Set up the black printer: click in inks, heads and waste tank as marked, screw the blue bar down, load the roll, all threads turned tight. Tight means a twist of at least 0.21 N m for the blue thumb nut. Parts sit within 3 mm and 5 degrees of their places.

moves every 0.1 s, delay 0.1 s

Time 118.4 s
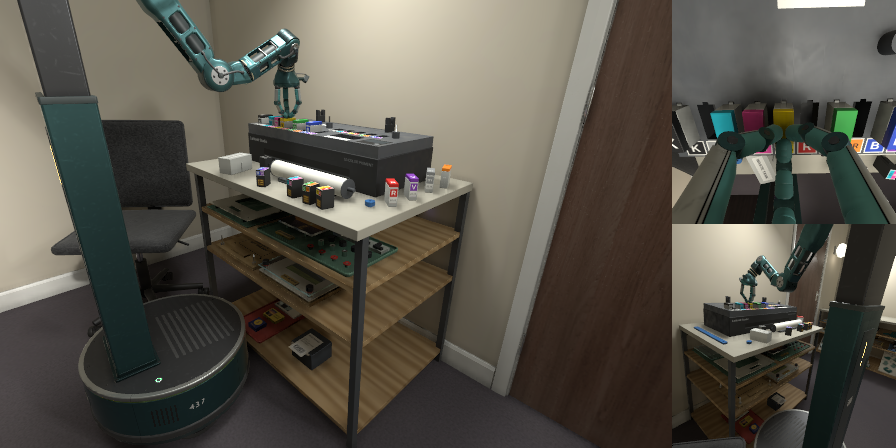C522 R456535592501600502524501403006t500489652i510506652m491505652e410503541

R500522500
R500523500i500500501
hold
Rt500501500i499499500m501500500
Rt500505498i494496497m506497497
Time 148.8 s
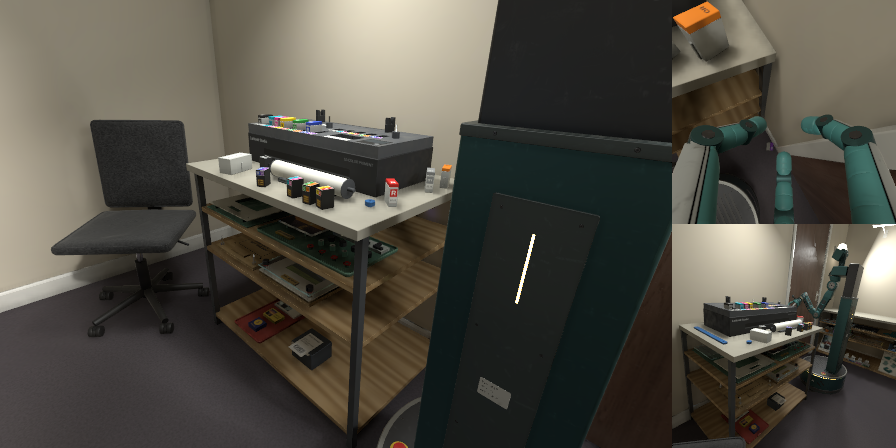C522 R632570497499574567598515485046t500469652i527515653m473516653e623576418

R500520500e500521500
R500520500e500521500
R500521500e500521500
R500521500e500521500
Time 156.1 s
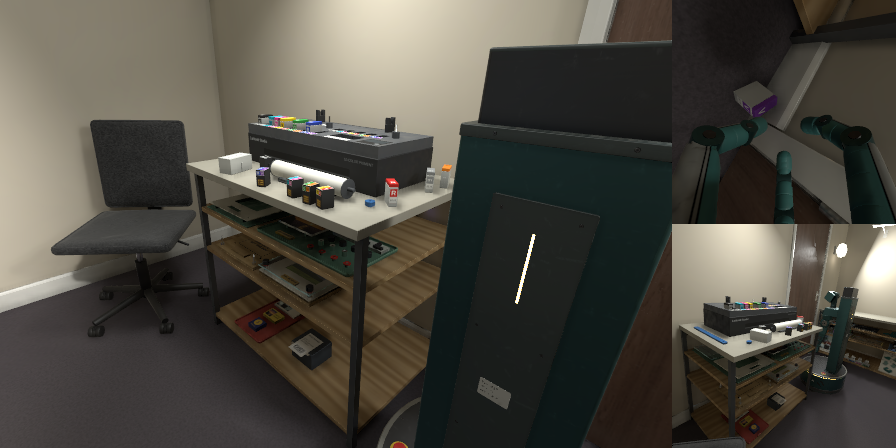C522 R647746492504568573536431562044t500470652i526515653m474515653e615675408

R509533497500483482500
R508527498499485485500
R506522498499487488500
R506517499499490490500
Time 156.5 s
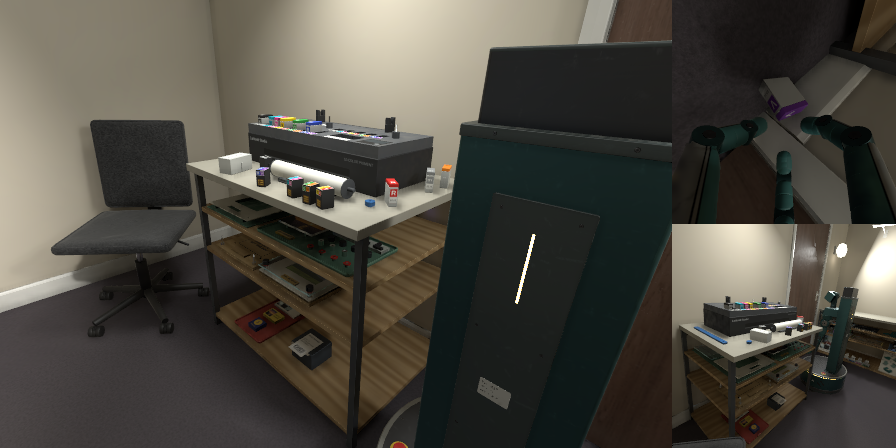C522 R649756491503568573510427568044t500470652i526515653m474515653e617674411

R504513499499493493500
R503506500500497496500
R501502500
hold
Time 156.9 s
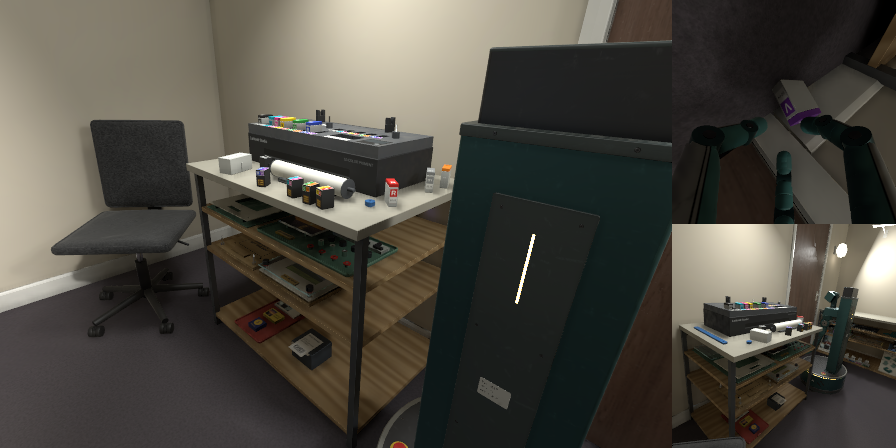C522 R651759491503568573501427568044t500470652i526515653m474515653e618674413

hold
R498504504
R495508508500499500500
R494510511
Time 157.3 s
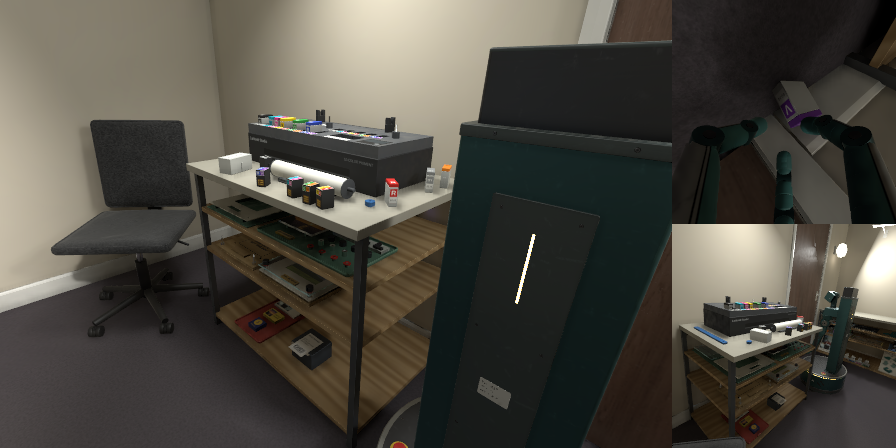C522 R649761493502568573501427568044t500470652i526515653m474515653e619673415

R493511512
R493511511500500501500
R493510511
R495509509
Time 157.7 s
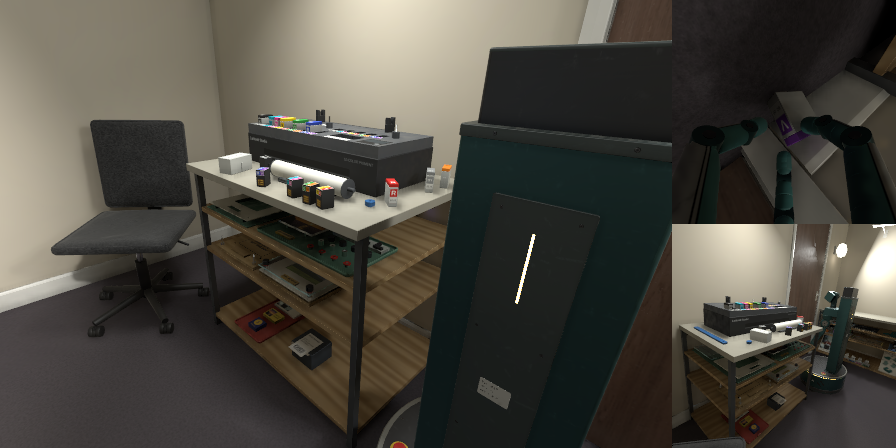C522 R647765497502568573501427568044t500470652i526515653m474515653e622670423

R496507507500499500500
R496504504
R496501502499498499500
R495499500498497497500
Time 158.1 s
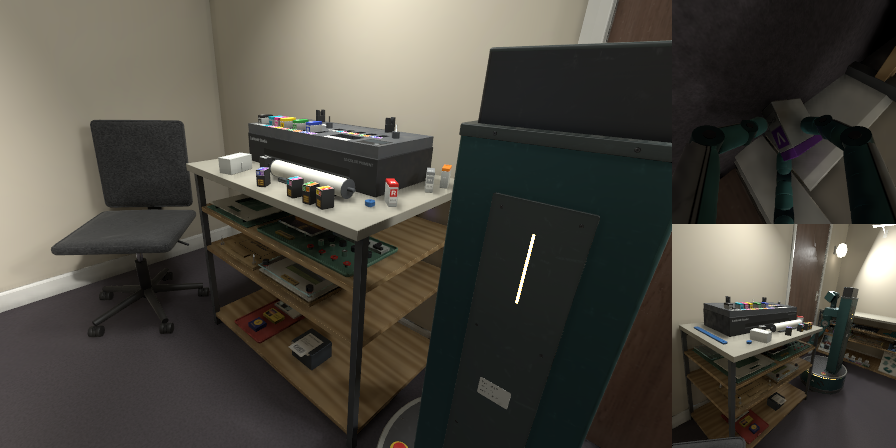C522 R645767499501568573500427568044t500470652i526515653m474515653e623668428

R494498499498496496500
R493498499498495495500
R493497500498495495500t500503500i497498500m503498500
R493497500498496495500t500505500i495497500m505497500
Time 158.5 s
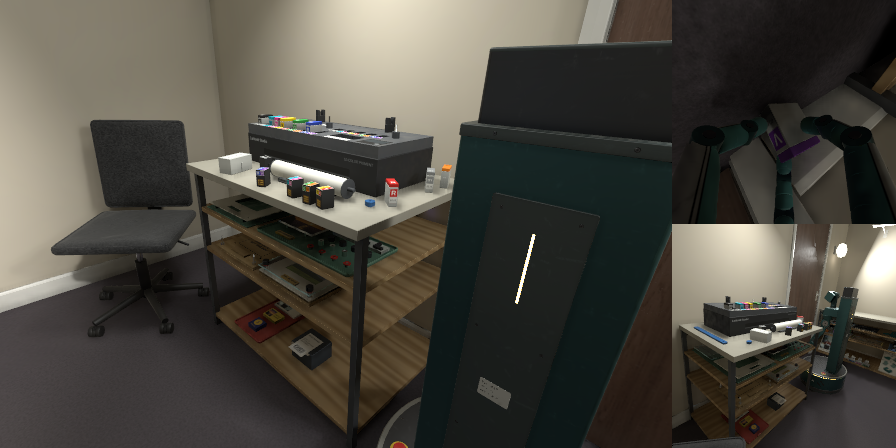C522 R643766499501571571491430570043t500470652i526515653m474515653e620670425

R495498500498497496500t500505500m505497500
R497499500t500505500i500500499m505497500
R499499499t500505500i501501500m505497500
R500495499t500505500m505497500
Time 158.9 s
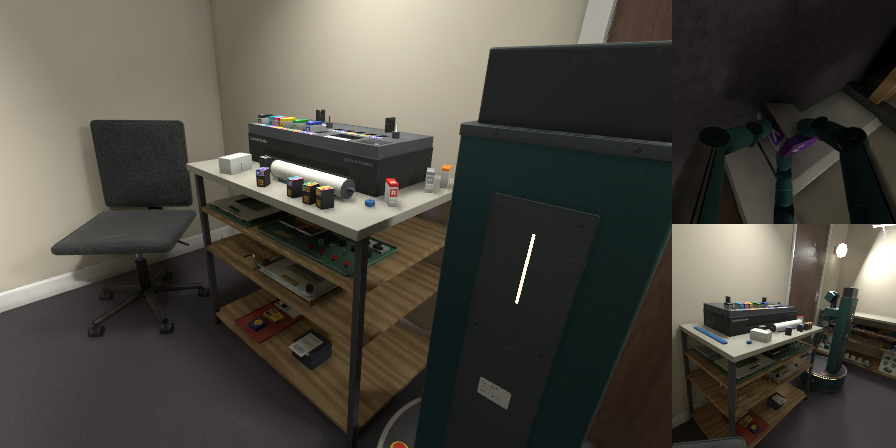C522 R641766499501572569486431571031t500478653i523513652m481511653e618670424

R500488499t500505500m506497499
R498478499t500505500m506497499
R496472497t500505500m505497500
R497480497t500505500m504497500
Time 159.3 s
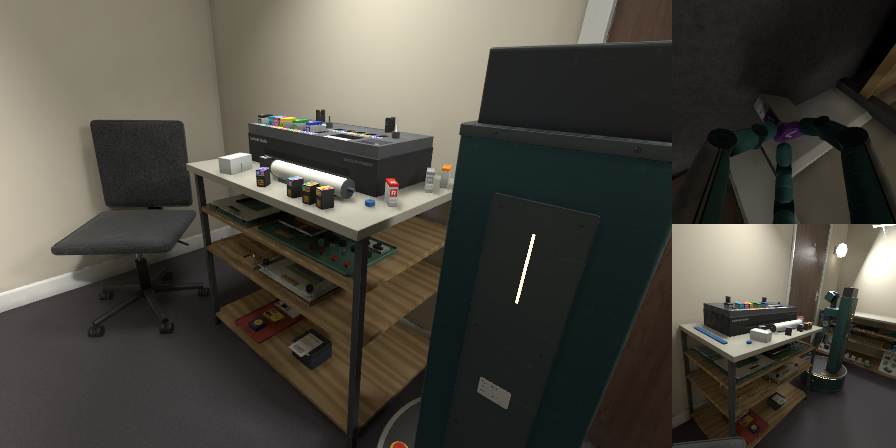C522 R640758498501572569486432572023t500483653i524514653m487508653e615673417

Rt500505500m504497500
R500500500t500505500m505497500
Rt500505500m505497500
Rt500505500m505497500
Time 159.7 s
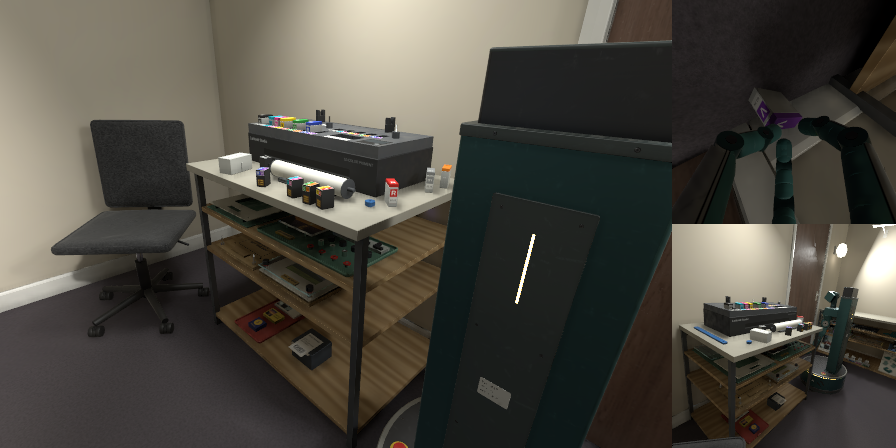C522 R640756498501572569486431571015t500489653i524514653m492505653e615674415

Rt500505500m505497500
Rt500502499i498499499m502499499
Rt500504498i494496498m506496496
Rt500504499i497498500m503498499
Ri497498501
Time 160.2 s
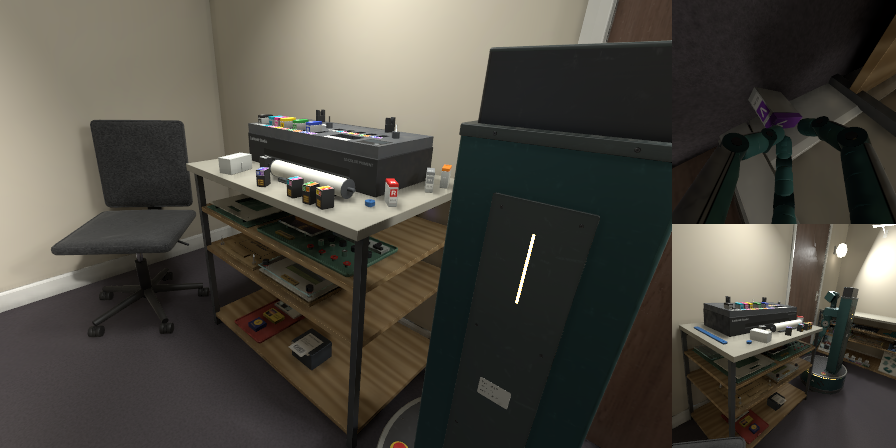C522 R640756498501572569486431571009t500492653i521512652m494503653e615674415

Ri497498501
Rt500494499i492495500m495503498
Rt500488499i498499500m490506498
R500499501499499499500t500484499i505503500m485509499
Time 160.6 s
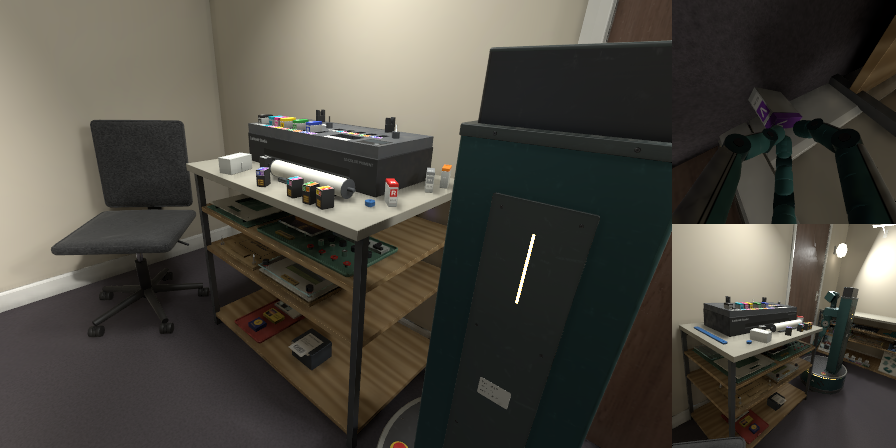C522 R640756498501572569486431571011t500487653i515509653m490506652e615674415

R501499503497498498500t500483500i511506500m484509500
R501499504496498498500
R500499504496498498500
R500498503496498498500m497502500
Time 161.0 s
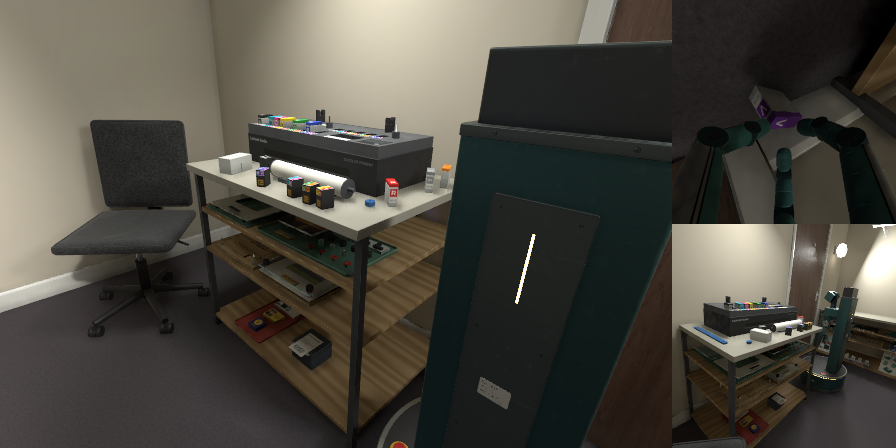C522 R640756499501575567483435574040t500471653i524514653m476514652e615673418

R501498503496497497500
R501498504496497497500
R501499504496498498500
R500499503497498498500
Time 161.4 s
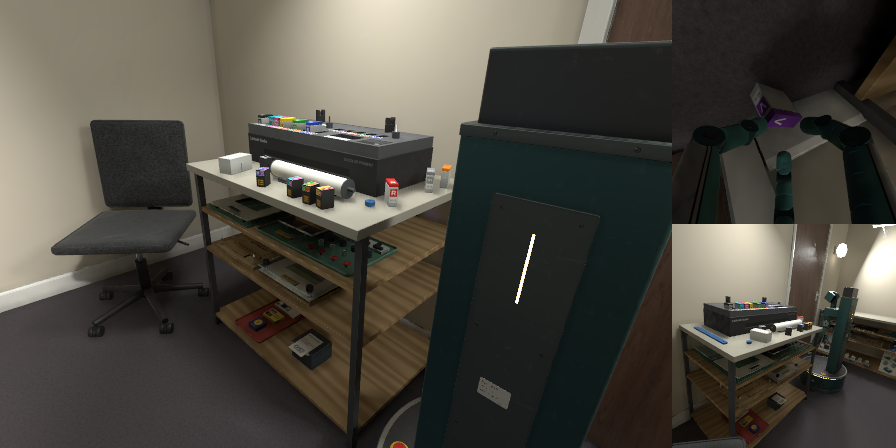C522 R641755500502578562478440577043t500470653i526515653m474515652e616672422

R500499502498499499500
hold
hold
R500501499
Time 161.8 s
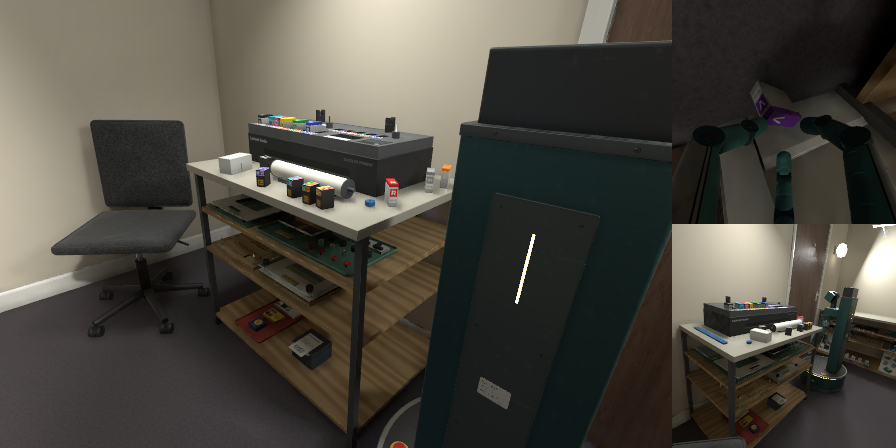C522 R641755501502580560477442578043t500470653i526515653m474515652e616671423

R500506499
R500512499
R500515499
R500515499
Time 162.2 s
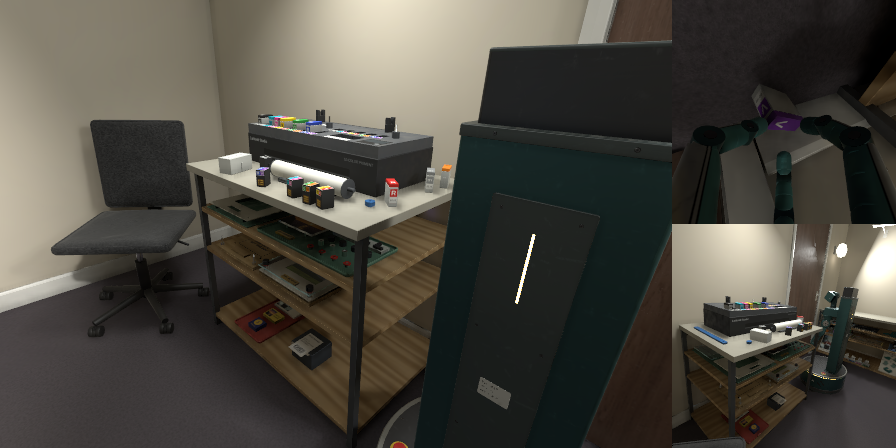C522 R641758500502580560477442578043t500470653i526515653m474515652e617670425

R500515499
R500514499
R500511499
R500507499
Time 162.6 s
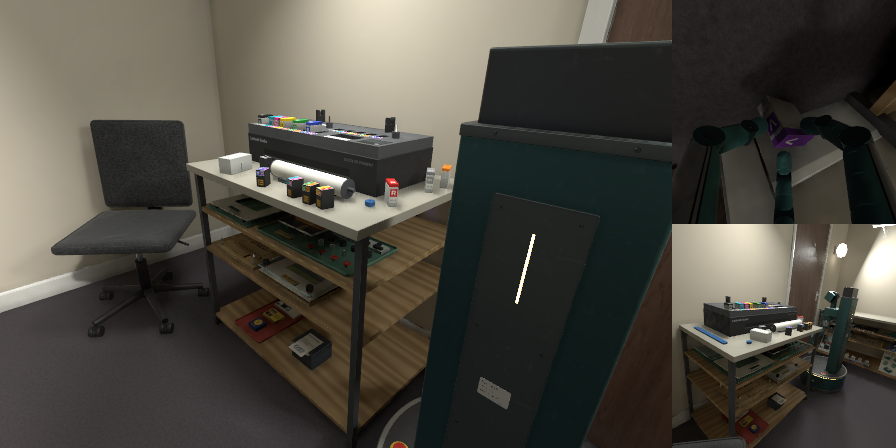C522 R641764500502580560477442578043t500470653i526515653m474515652e618668429

hold
R500501500
hold
Rt500506500i495497500m504498500
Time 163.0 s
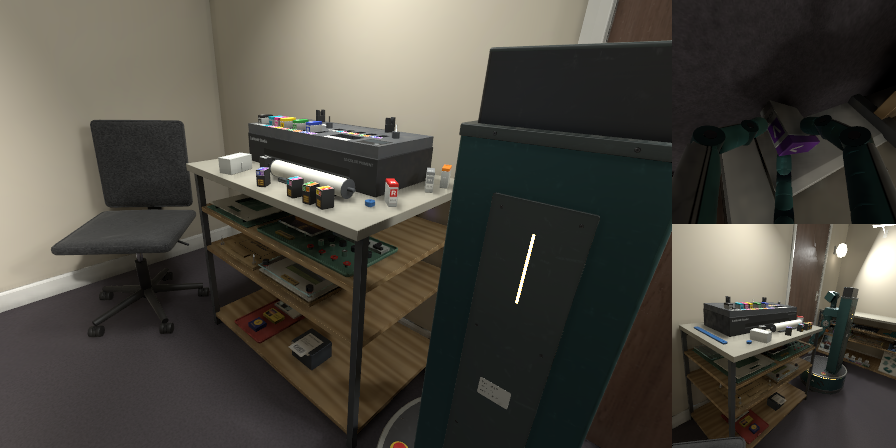C522 R641766500502580560477442578043t500470653i526515653m474515652e619668430

hold
Rt500506500i495497500m504498500
Rt500506500i495497500m504498500
Rt500505500i495497500m504498500
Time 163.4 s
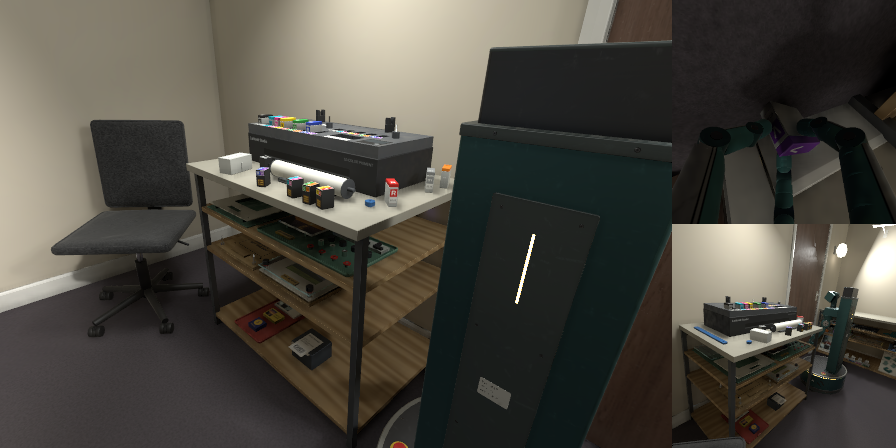C522 R641766500502580560477442578032t500477653i521512653m478513652e619668430

Rt500503500i495497500m504498500
Rt500499499i499499499m504497500
Rt500505498i494496497m505497498
Rt500511496i487492493m512493494
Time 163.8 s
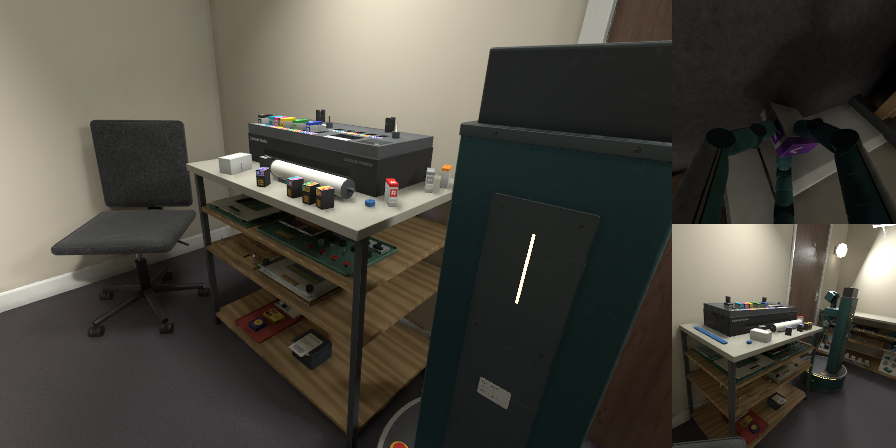C522 R641765500502580560477442578027t500479652i519511653m480511653e619668430

hold
R500497501t500510496i485491492m513493493
R500491501i484491492m514492493
R499483499
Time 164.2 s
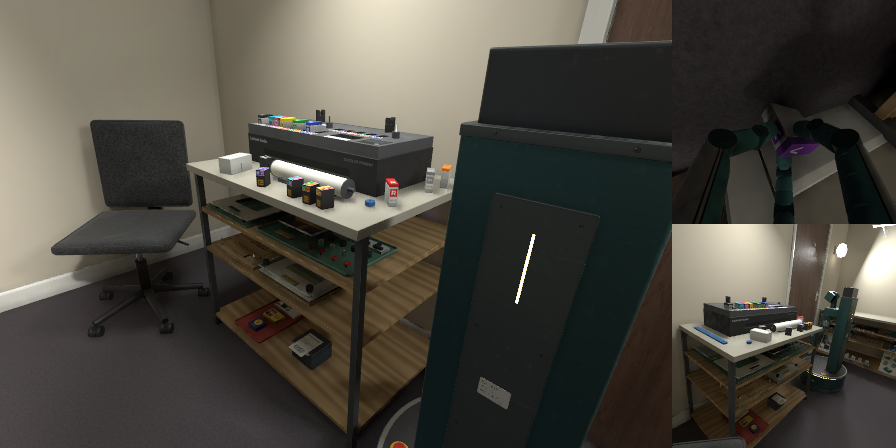C522 R641765500502580560477442578023t500483652i518510653m482510652e618668429

R497474497m513493493
R497474497t500510495i483491491m514492493
R498485498t500508496i481490489m517491491
Rt500509495i478489487m519490489
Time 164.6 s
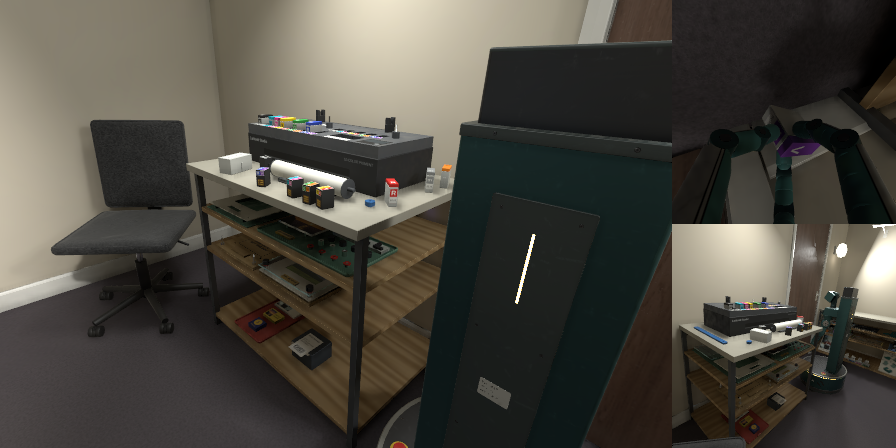C522 R640756499502580560477442578020t500486650i517510652m482510652e615672421

Rt500510495i477488487m520490489
Ri478489487m520490489
Ri477489487m520490489
Ri477489487m520491489
R501500501i477489487m520491489
Ri477490487m521491489
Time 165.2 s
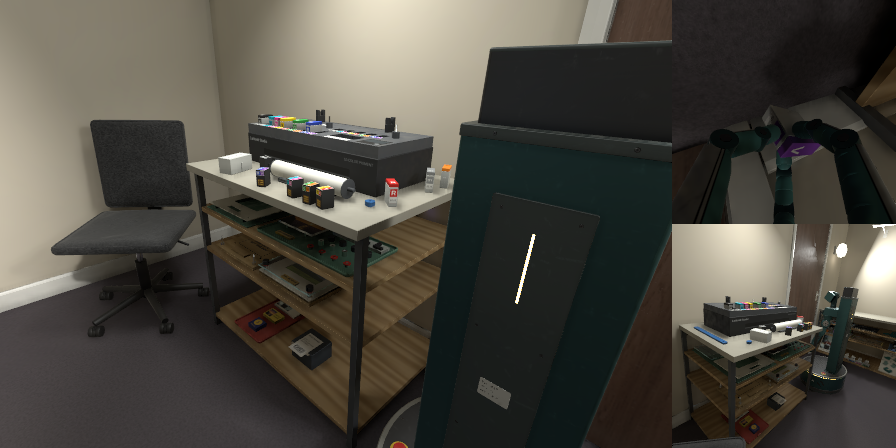C522 R640755499502580560477442578019t500486650i517510652m482510652e615672421

Ri477490487m521491489
Ri477490487m521491489
Ri477490487m521492489
R500499500500501501500i476491487m521492489
R497492501500506505500t500509496i476491487m521492489
R494484502501513509500i476491487m521492489
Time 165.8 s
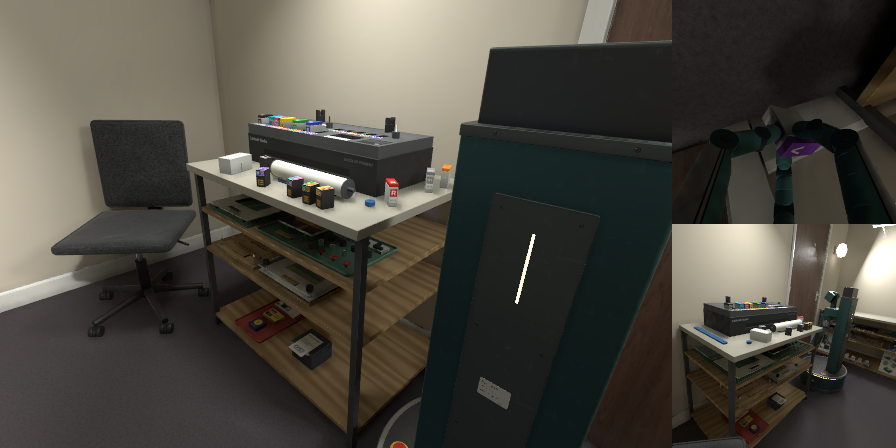C522 R640754499502580560481441579019t500486650i517510652m482510652e616672421

R491477502501519514500i476491487m521493489
R489472502501522518500i476491486m522493489
R488466503501524520500i476492486m522493489
R488462503501525521500i475492487m522493489
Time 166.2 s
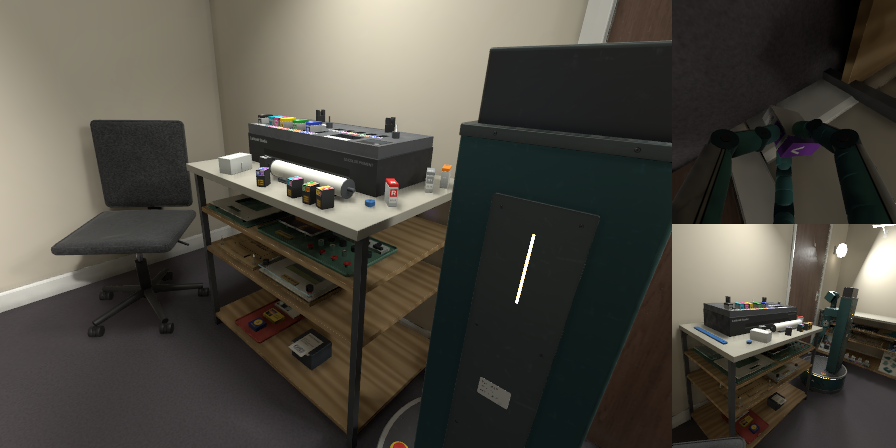C522 R636745500502579561513439578019t500486651i517510652m482510652e615673418

R488460503501526522500i476492487m522493489
R488459503500526523500i476493487m522493489
R487457504500526523500t500508496i476493487m522494489
R488455504500525523500i476493487m522494489
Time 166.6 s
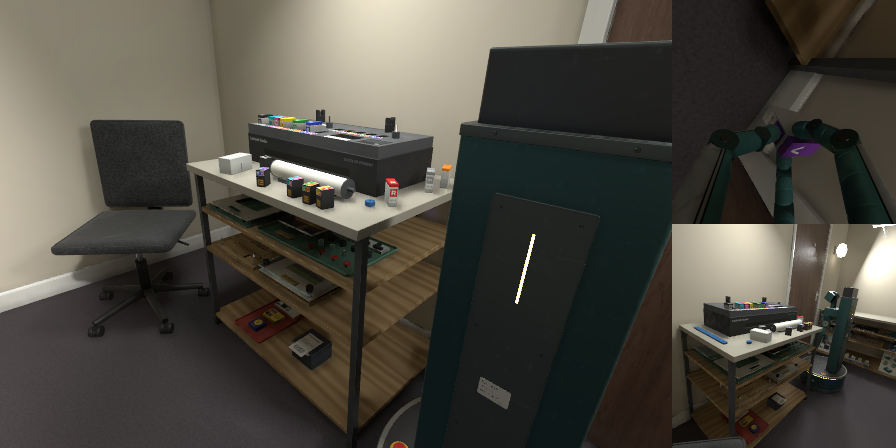C522 R630726502500579562563452561019t500486651i517510652m482510652e616673416

R488453503500525523500i475493487m522494489
R488451503499525523500i475493487m522494489
R488451502499524522500i475493487m522494489
R488452502498522522500i475493487m522494489
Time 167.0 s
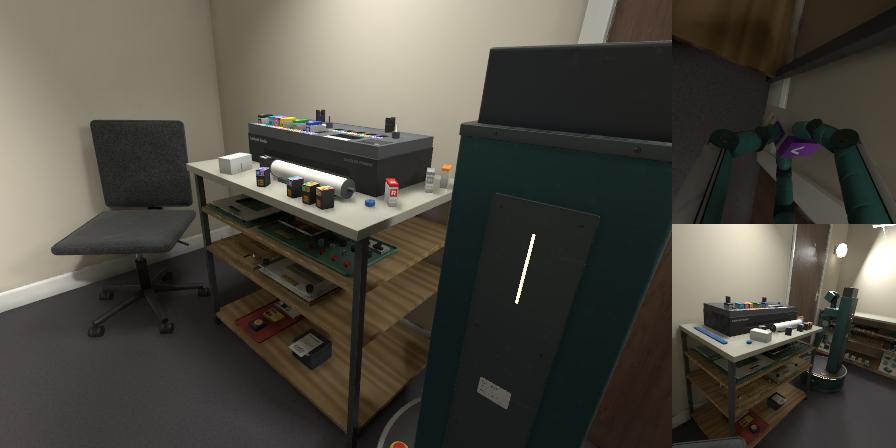C522 R626708503497578562589474537019t500486651i517510652m482510652e616673415

R489455501498520521500i475493487m522494489
R490459501498518519500t500507496i475493487m522494489
R492464501498516517500i475493486m522495489
R494469501498513515500i475493486m522495489
